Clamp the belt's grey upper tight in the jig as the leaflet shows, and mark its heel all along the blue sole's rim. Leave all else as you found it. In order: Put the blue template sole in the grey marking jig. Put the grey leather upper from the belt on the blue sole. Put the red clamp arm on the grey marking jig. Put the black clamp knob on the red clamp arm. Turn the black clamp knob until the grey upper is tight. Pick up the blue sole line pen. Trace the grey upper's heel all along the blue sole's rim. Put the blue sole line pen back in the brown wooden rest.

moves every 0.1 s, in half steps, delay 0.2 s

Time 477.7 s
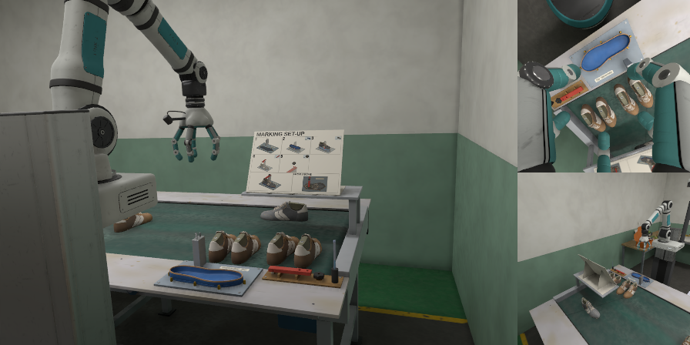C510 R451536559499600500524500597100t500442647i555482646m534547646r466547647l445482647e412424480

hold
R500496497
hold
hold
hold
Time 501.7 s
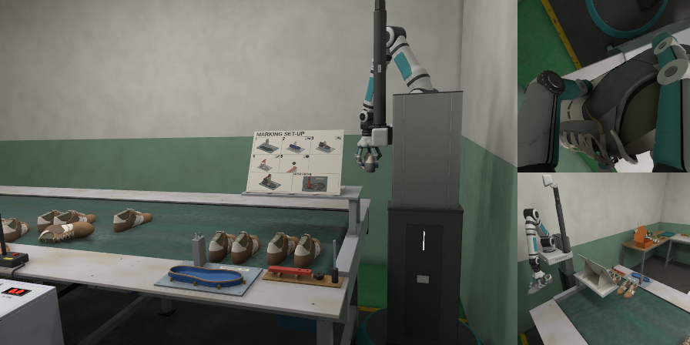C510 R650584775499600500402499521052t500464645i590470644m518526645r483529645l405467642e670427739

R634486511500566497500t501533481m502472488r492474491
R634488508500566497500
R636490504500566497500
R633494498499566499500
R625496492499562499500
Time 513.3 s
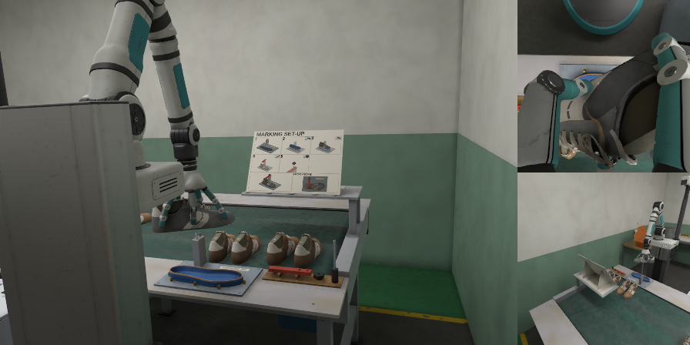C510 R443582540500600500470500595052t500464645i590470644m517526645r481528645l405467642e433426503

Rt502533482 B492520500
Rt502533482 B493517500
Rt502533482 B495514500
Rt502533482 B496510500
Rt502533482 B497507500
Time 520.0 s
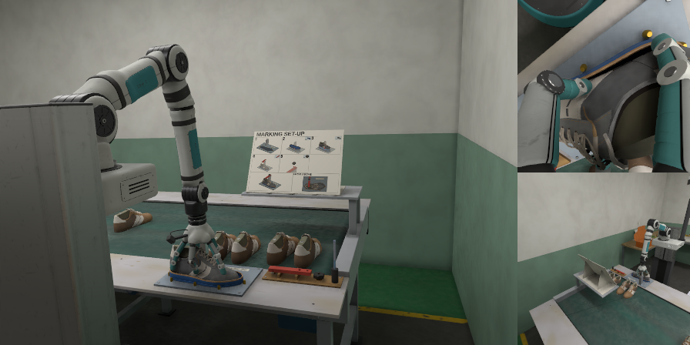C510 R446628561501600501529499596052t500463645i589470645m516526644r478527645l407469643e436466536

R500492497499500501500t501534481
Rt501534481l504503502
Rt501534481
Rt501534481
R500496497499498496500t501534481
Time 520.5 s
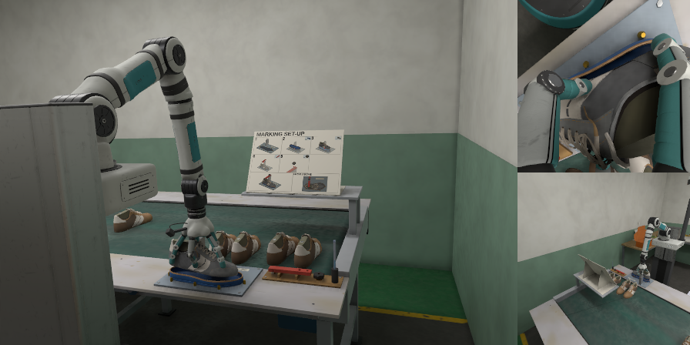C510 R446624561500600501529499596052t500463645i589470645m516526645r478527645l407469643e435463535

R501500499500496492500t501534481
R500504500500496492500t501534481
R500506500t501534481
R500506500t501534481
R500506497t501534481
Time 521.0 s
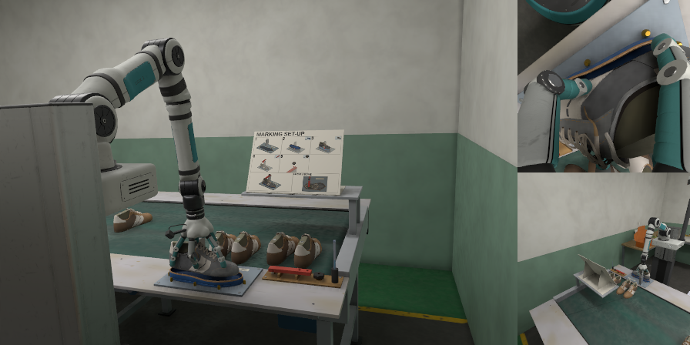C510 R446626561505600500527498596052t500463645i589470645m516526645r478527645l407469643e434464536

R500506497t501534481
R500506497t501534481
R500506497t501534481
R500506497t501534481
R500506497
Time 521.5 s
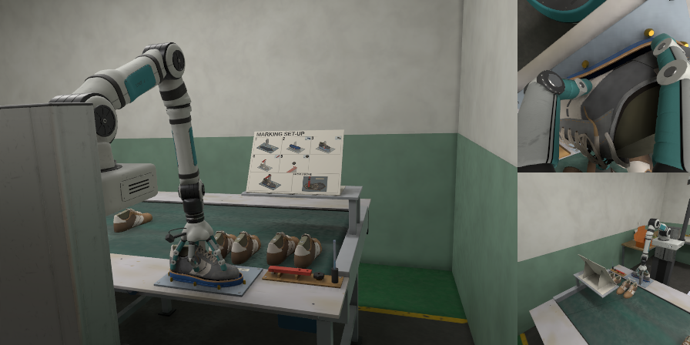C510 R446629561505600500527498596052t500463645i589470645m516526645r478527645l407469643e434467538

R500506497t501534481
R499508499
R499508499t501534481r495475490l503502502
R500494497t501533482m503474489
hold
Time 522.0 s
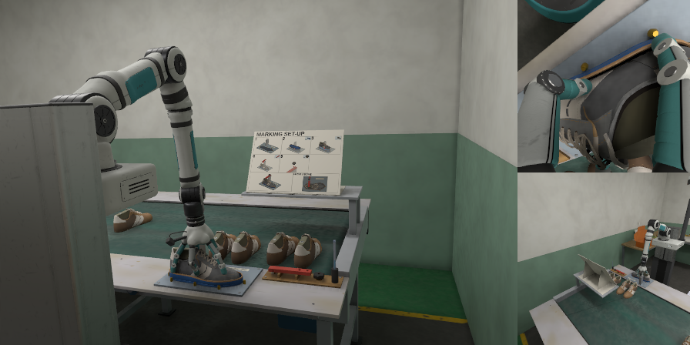C510 R446631561505600501527498596052t500463645i590470645m516526645r478527645l408469643e435469539

Rt501535480
Rt501534481
hold
hold
R500470500500498500500
R500448500
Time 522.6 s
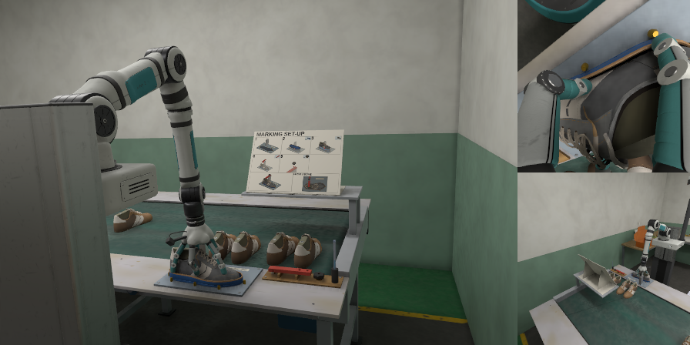C510 R446631561505600501527498596052t500463645i590471644m516526645r478527645l408469643e435469539

R500456500t501534481r496476490
R499482496
hold
hold
hold
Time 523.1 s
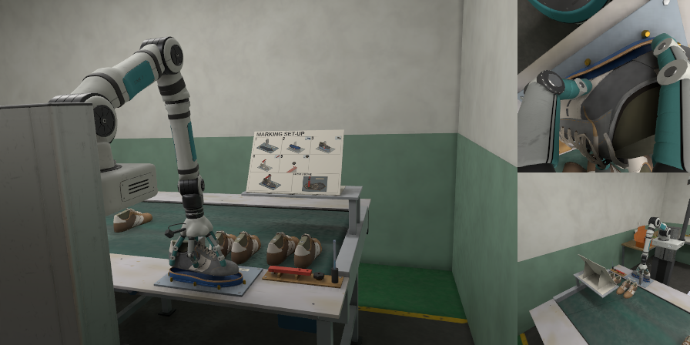C510 R446624561505600501526498596052t500463645i590471645m516526645r478527645l408469643e433463536

hold
R500498497500500497500
R499502499t501534481r497476490
R499506499500500497500
R499506499
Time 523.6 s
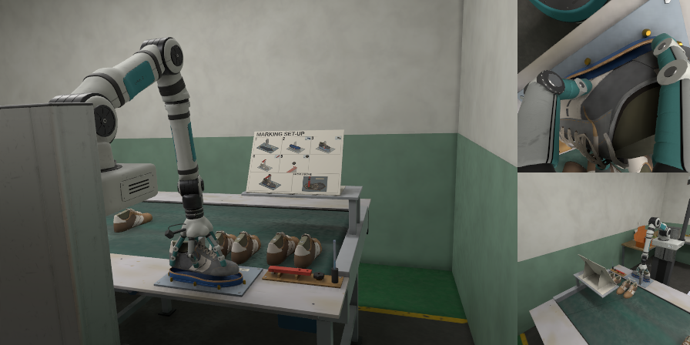C510 R446625561506600500526498596052t500463645i590470645m516526645r478527645l408469643e433464536

R500506497
R500506497
R500506497
R499506496
R499508496t501534481r498476490
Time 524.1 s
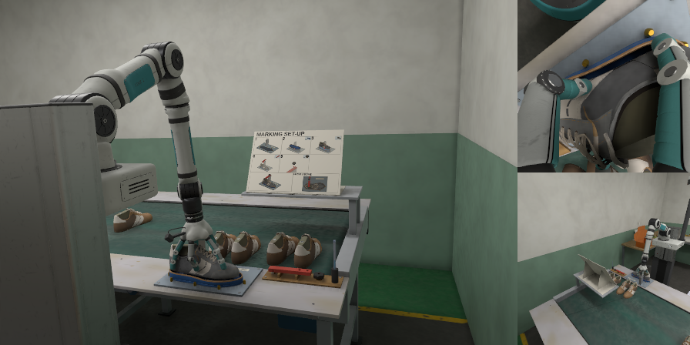C510 R446628561507600501527498596052t500463645i590470645m516526645r478527645l408469643e433466538

R500508497
R500508497
R499506499
R500494497500500500500t501533482m503473489r499477490
R499494499
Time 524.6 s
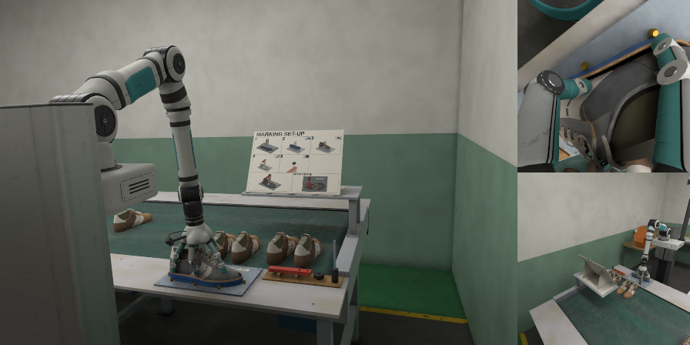C510 R446631561507600501527497596052t500463645i590470645m516526644r478527645l409470644e434469539

R499496499t501535480r500477490
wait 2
Rt501534481
R499494499
R499478499
R499454499
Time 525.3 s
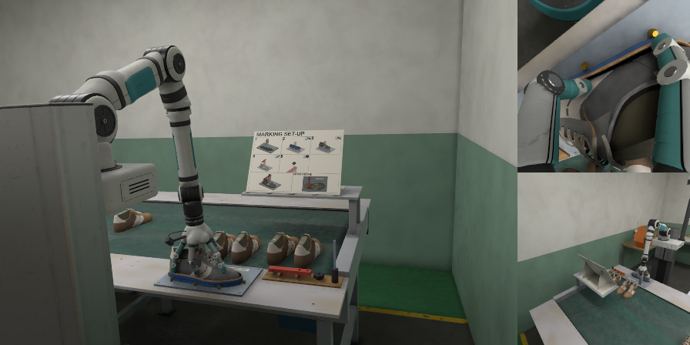C510 R446630561506600501527498596052t500463645i590470645m516525644r478527645l409470644e434469539

R499454499
hold
hold
R501496499t501534480r501477490
hold
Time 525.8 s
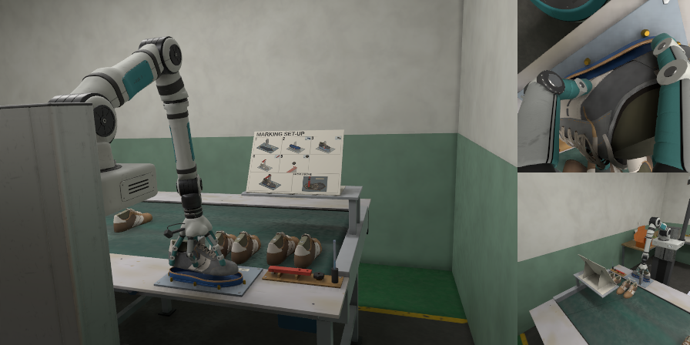C510 R446624561507600501527498596052t500463645i589470645m516525645r478527645l409470644e432463536

R502496496499500496500
R505498493500500492500
R504502496500500492500
R500504497
R500506497
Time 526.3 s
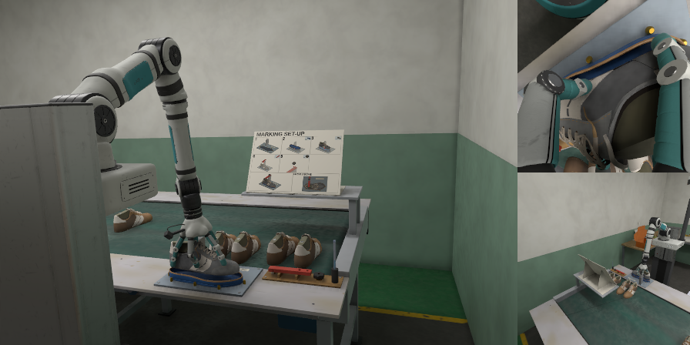C510 R447625561511599501526496596052t500463645i589470645m517525645r478527645l409470644e432464537

R500506494
R502506496
R500506497501500499500t501534481r502478491
R500508497
R499508496
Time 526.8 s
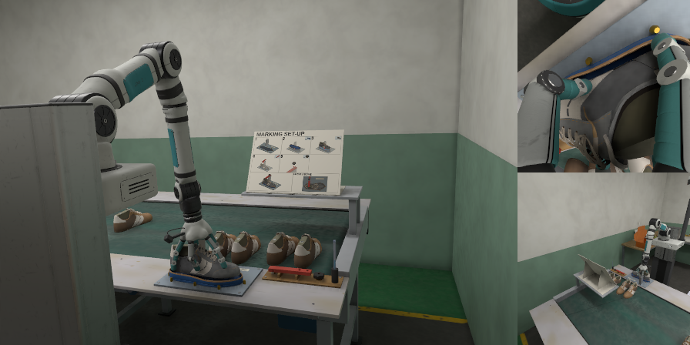C510 R447628561512599500527496596052t500463645i589470645m517526645r478527645l409470644e432466538

R499508496t501535480r502477490
R499506496
R500506497
R500508497t501534480
R500508497
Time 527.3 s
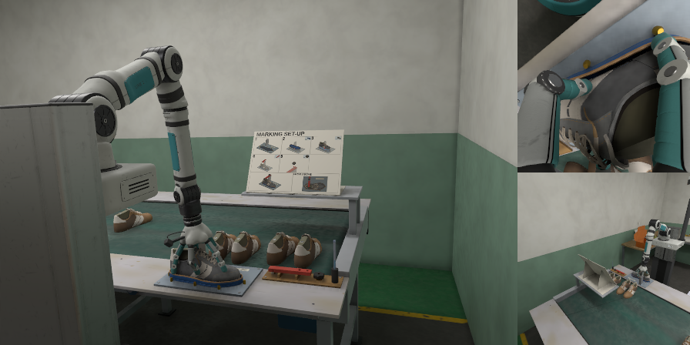C510 R447631561512599501527496596052t500463645i590470644m517526645r479527645l409470644e432469539

R501506499
R500494497500500500500
R500492500
hold
hold
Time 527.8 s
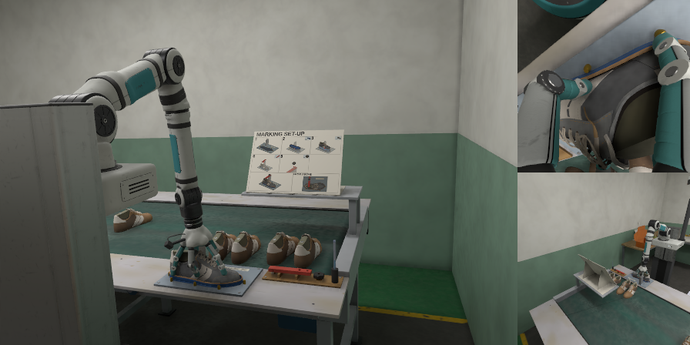C510 R447632560510600501527496596052t500463645i591470644m517526645r479527645l409470644e433470540

hold
R501496501500500497500
R500494497500500500500
hold
R500496500
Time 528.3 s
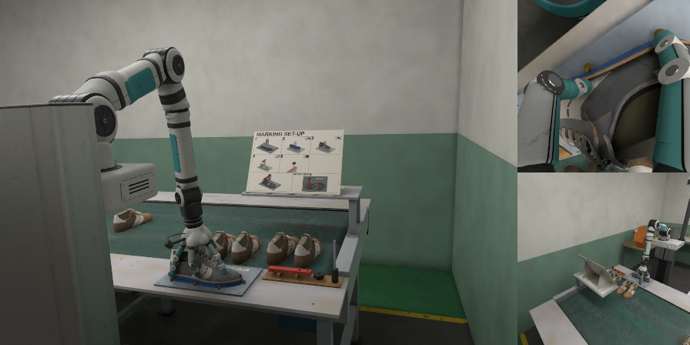C510 R447632560510600501527496596052t500464645i592468643m517526645r479527645l409470644e433470539

hold
Rt500533482m500473489r505480491
R500500500t500517493i499502501m499487495r503491496l501501500
Rt500499500i500501500m500499500r499500500l500500501
Ri500501500m501500500r499500500l501500500
Rt500499500m501500500r499500500l501500500
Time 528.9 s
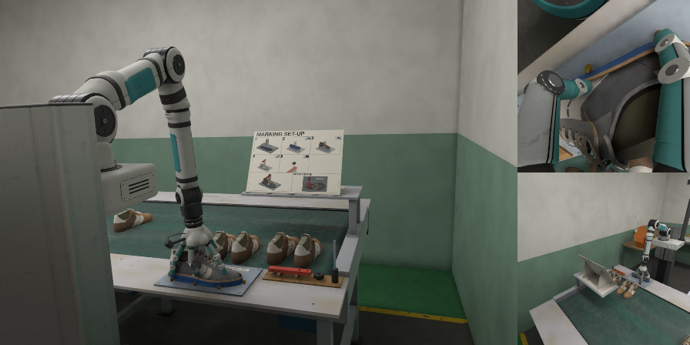C510 R447632559509600501527496596052t500463645i592467643m517526645r479528645l409470644e433470539

R501498501r499500500l500501500
Rt500499500m502499500r498500500l500501500
Rt500495500i502501499m505502500r496503500l498500500
Rt500490501i509500495m512509500r493507500l491498495
Rt500488501i518498489m514511500r492508501l484496489
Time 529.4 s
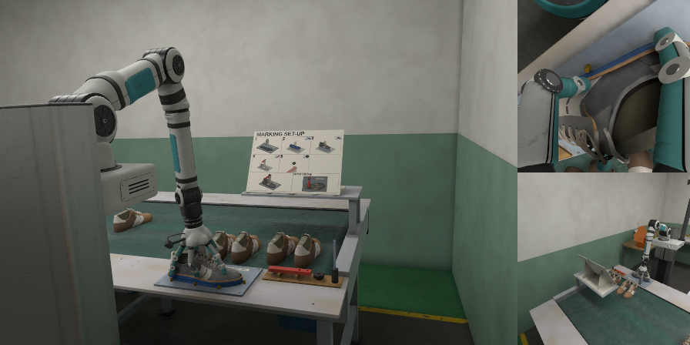C510 R447632560510600501527497596059t500460645i592466642m517530646r478531646l408469643e433470539

Rt500494501i517499490m515511500r495507501l486496490
Rt500499501i512498491m512511501r499503501l488496490
Rt500503500m510510501
Ri503499497l495499496
Ri502499498m502503502
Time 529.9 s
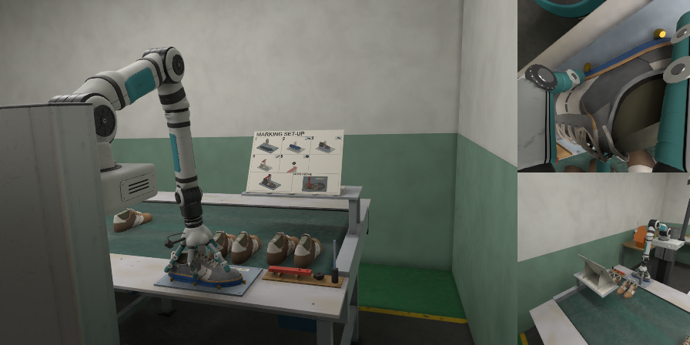C510 R447631560510599501527496596082t500450647i611465632m529538645r470539647l393465633e433470539

Rm495496501
Ri504498496m493495501
Rm495495500
R501482499500500497500i503499497m497497500
R501454501500500494500m499499500
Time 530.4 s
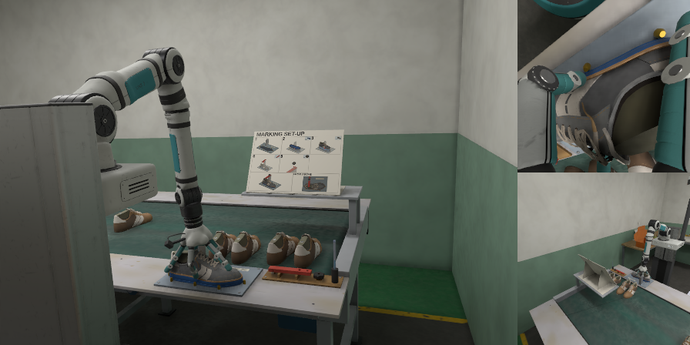C510 R447632560510599501527496596083t500452646i610465632m531542647r471539647l387464629e433470539

R523434501500510497500t500504500m498497500r503497500
R557428497503526500500t500507500m496495500r505494500
R577442493506548503500t500510500m494492500r506492500
R578468494508570503500t500511500m493491500r507491500
R575486500508584503500t500511500m493491500r507490500
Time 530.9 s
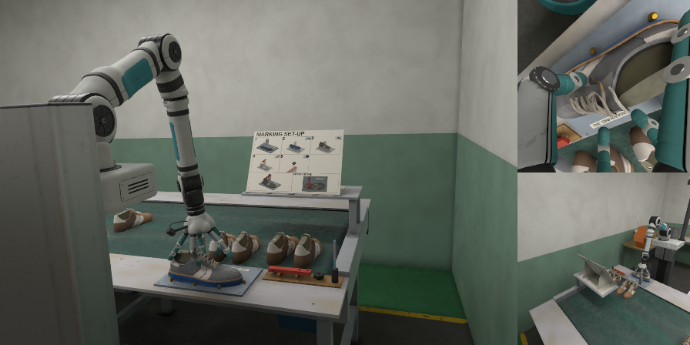C510 R454618560512599501539495592073t500457646i611463630m527536647r474536647l387464629e436458531

R570496496508590503500t500510500m493490500r507491500
R568496495508590503500t500505498i501500499m497495498r503495498l501500501
R568498495508588503500t500517493i499500501m490487494r509487494l505501504
R567500496508588503500t500501501i502499498m499498500r501498500l500499500
R565502495506588503500t500505498i501499499m496495498r503495498l501500501
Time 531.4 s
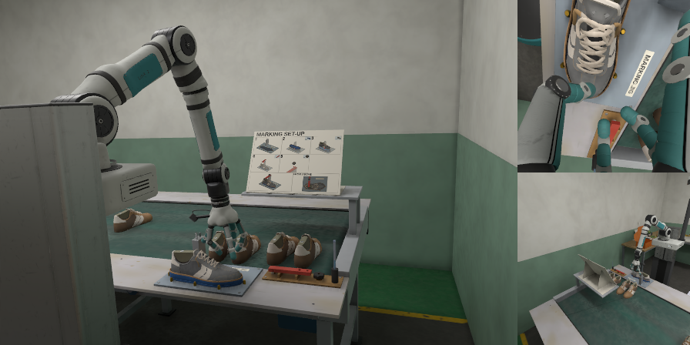C510 R471615560509600500589492545045t500470646i611464631m518525647r482525647l388464629e445459527

R565502495506586503500t500511495i499500501m493490495r507490495l504501503
R567502496506586503500t500496502i501500499m502502502r498503502l499500499
R565504495506588503500
R565506495506588503500
R565508495504588502500i503499497
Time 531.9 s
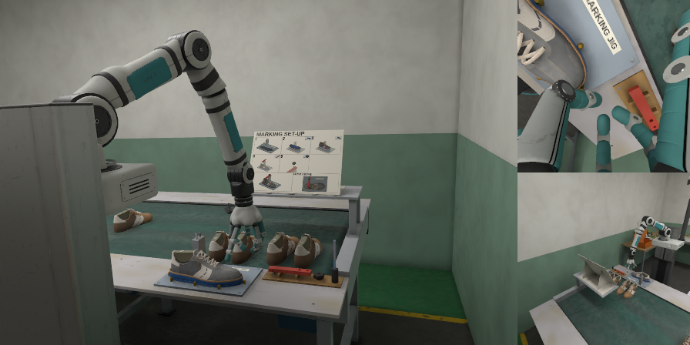C510 R491616559505600500591495458025t500480643i611464631m512517644r488516644l391464632e457464522

R565510498503588503500
R564512496503588503500m500501500
R563514495503586503500
R560518497501586501500
R555524496501584501500
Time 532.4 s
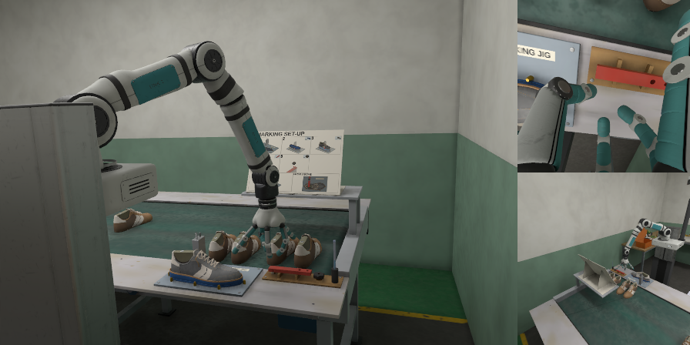C510 R508619558502600500531499405040t500472647i612464630m516522647r484522647l388463630e466473519

R543526497501570501500
R524524497501552501500
R510516499500530500500
hold
R499498499501502499500
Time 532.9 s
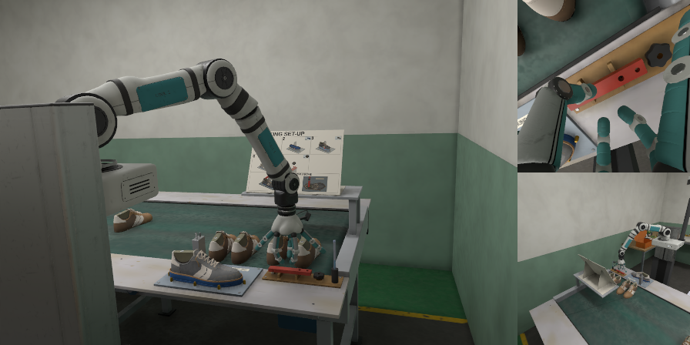C510 R519626558499600500470500405040t500472647i612464630m516523647r484522647l388463630e471484518

hold
hold
R496512501
R494536505
R494548505
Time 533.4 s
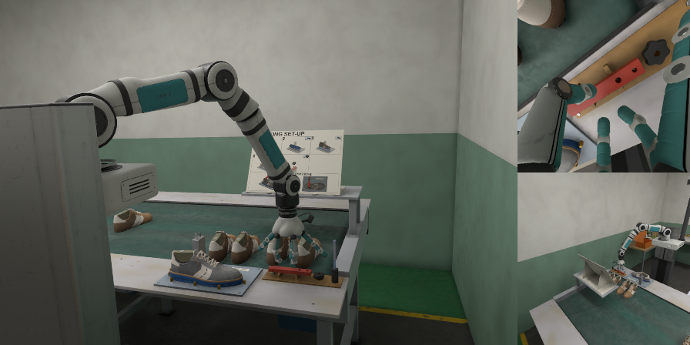C510 R520626558500600500467500406040t500472647i612464630m516523647r484522647l388463630e471483518

R496542501499502499500
R499526499
hold
hold
Rt500501500i501500499m500499500
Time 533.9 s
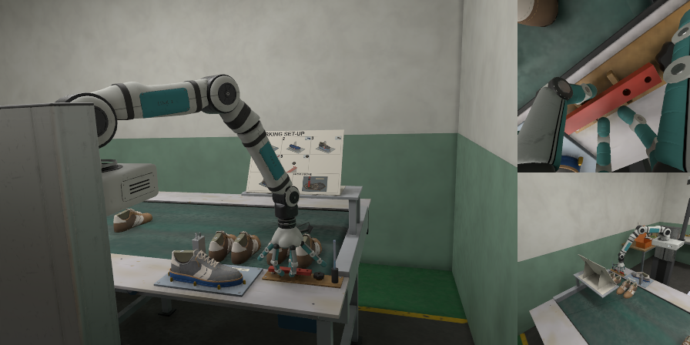C510 R519636559500600499466500406040t500472647i612464630m516523647r484522647l388463630e472492519

Rt500504500m498497500r502497500
Rt500508500m495494500r505494500
Rt500510500i502499498m494492500r506491500
Rt500511500m493490500r507490500
Rt500501499i502499498m499499499r501499499
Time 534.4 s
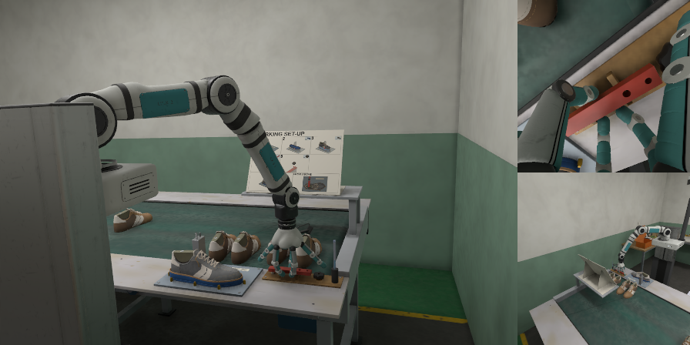C510 R519636559501600500467500406031t500477647i611464631m514519647r486519647l388463630e472492519

Rt500505495i499500500m498496496r502496496l503501503
Rt500511492i496501504m495492493r505493493l506502505
Rt500513492i493502506m495491494r505491494
Rt500513493i493502506m495491495r505491495l506502505
Ri494502505l506502505
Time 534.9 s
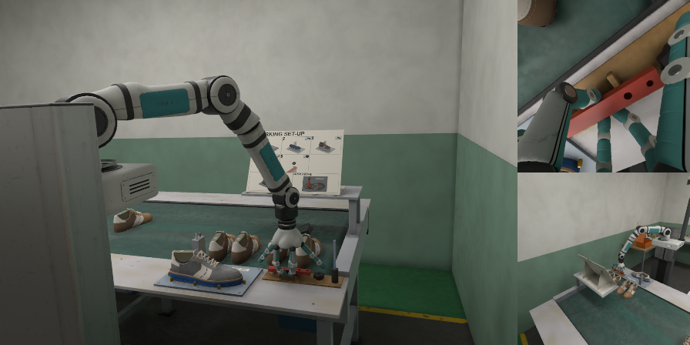C510 R519637559500600500467500406023t500480646i609465633m511516646r489516645l391465633e472492519

Ri495502504l506502505
Rr504491496l506502504
Ri497501502l506502504
hold
Rm496490495r503491495l506502503
